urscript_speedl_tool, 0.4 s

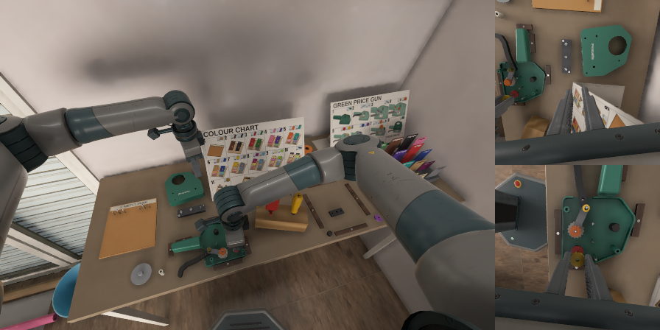R -40 699 258, 1 100 1, -17 0 98, 26. L -179 563 460, 0 100 0, -44 0 90, 18. Base. Camera 763, 0 76 65, 100 0 0

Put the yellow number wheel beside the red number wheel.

speedl(in_tool([0.001, 0.000, 0.016, 0.00, 0.00, 0.00]), a=5) # right
rq_move(255) # right
speedl(in_tool([0.000, 0.000, 0.000, 0.00, 0.00, 0.00]), a=5) # left
rq_move(220) # left
set_base([0.000, 0.000, 0.000])
